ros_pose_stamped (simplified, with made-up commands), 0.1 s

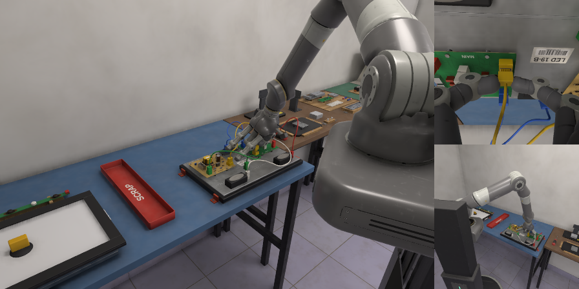R 444 -480 870, 29 -12 -95, 46 89 2, 13, tips 0 -21 157, 30 126 155, 0 16 159, -30 126 156. Base. Camera 145 576 1447, 36 -81 -46, -91 -42 3
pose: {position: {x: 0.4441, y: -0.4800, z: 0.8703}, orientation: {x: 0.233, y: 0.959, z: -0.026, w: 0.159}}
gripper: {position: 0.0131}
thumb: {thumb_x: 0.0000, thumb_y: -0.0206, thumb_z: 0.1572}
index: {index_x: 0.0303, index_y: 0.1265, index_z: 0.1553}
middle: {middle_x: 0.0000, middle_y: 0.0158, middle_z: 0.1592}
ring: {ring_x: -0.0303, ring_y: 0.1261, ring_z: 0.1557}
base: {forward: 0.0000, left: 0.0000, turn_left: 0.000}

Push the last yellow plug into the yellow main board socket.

pose: {position: {x: 0.4463, y: -0.4808, z: 0.8672}, orientation: {x: 0.233, y: 0.959, z: -0.026, w: 0.159}}
gripper: {position: 0.0000}
thumb: {thumb_x: 0.0000, thumb_y: -0.0019, thumb_z: 0.1457}
middle: {middle_x: 0.0000, middle_y: -0.0146, middle_z: 0.1386}
